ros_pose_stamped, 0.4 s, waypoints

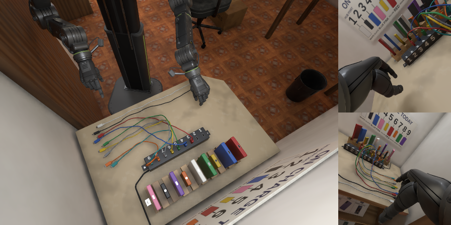R 407 81 142, 18 24 -96, 88 39 26, 60, tips 13 -11 103, 13 88 104, 5 36 63, -9 33 56, -18 33 50. L 367 478 71, 19 20 -96, -77 -58 -28, 12, tips 13 -22 104, 13 -56 105, 6 -37 63, -8 -34 56, -18 -32 50. Base. Camera 763 405 759, -42 -6 -90, -16 99 1
right_pose: {position: {x: 0.4073, y: 0.0811, z: 0.1418}, orientation: {x: 0.533, y: 0.833, z: 0.150, w: 0.011}}
right_gripper: {position: 0.0601}
right_thumb: {thumb_x: 0.0127, thumb_y: -0.0106, thumb_z: 0.1032}
right_index: {index_x: 0.0127, index_y: 0.0876, index_z: 0.1043}
right_middle: {middle_x: 0.0050, middle_y: 0.0365, middle_z: 0.0626}
right_ring: {ring_x: -0.0086, ring_y: 0.0335, ring_z: 0.0558}
right_little: {little_x: -0.0180, little_y: 0.0329, little_z: 0.0498}
left_pose: {position: {x: 0.3672, y: 0.4780, z: 0.0706}, orientation: {x: -0.888, y: 0.438, z: -0.043, w: 0.135}}
left_gripper: {position: 0.0118}
left_thumb: {thumb_x: 0.0128, thumb_y: -0.0222, thumb_z: 0.1043}
left_index: {index_x: 0.0125, index_y: -0.0564, index_z: 0.1055}
left_middle: {middle_x: 0.0056, middle_y: -0.0369, middle_z: 0.0627}
left_ring: {ring_x: -0.0084, ring_y: -0.0337, ring_z: 0.0559}
left_little: {little_x: -0.0180, little_y: -0.0324, little_z: 0.0496}
base: {forward: 0.0000, left: 0.0000, turn_left: 0.000}

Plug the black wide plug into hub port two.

right_pose: {position: {x: 0.4071, y: 0.0811, z: 0.1418}, orientation: {x: 0.533, y: 0.833, z: 0.150, w: 0.011}}
right_gripper: {position: 0.0603}
right_thumb: {thumb_x: 0.0125, thumb_y: -0.0103, thumb_z: 0.1033}
right_index: {index_x: 0.0126, index_y: 0.0891, index_z: 0.1042}
right_middle: {middle_x: 0.0055, middle_y: 0.0368, middle_z: 0.0629}
right_ring: {ring_x: -0.0087, ring_y: 0.0335, ring_z: 0.0559}
right_little: {little_x: -0.0177, little_y: 0.0330, little_z: 0.0498}
left_pose: {position: {x: 0.2587, y: 0.4639, z: 0.0411}, orientation: {x: -0.895, y: 0.387, z: 0.195, w: 0.107}}
left_gripper: {position: 0.0115}
left_thumb: {thumb_x: 0.0129, thumb_y: -0.0222, thumb_z: 0.1043}
left_index: {index_x: 0.0124, index_y: -0.0564, index_z: 0.1055}
left_middle: {middle_x: 0.0056, middle_y: -0.0362, middle_z: 0.0620}
left_ring: {ring_x: -0.0080, ring_y: -0.0338, ring_z: 0.0558}
left_little: {little_x: -0.0175, little_y: -0.0326, little_z: 0.0490}
base: {forward: 0.0000, left: -0.0001, turn_left: 0.000}
